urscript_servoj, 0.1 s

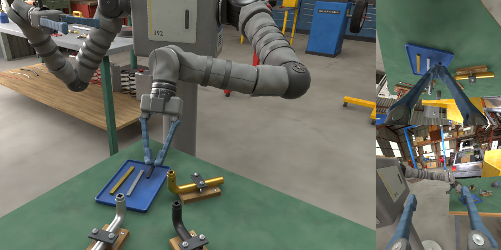R joints 5 28 40 136 -91 114 -66, 304 -228 1171, 16 98 -7, 99 -16 3, 124. L joints 61 32 -72 114 73 -114 113, 575 107 907, 54 3 -84, -6 100 0, 5. Camera 1158 349 1326, -86 -23 -45, -27 96 2
servoj([0.0925, 0.4812, 0.6935, 2.3682, -1.5824, 1.9812, -1.1575]) # right
rq_move(0) # right
servoj([1.0671, 0.5627, -1.2634, 1.9851, 1.2779, -1.9838, 1.9671]) # left
rq_move(244) # left

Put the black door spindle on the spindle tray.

servoj([1.0561, 0.5628, -1.2692, 1.9853, 1.2515, -1.9737, 1.9647]) # left
rq_move(254) # left
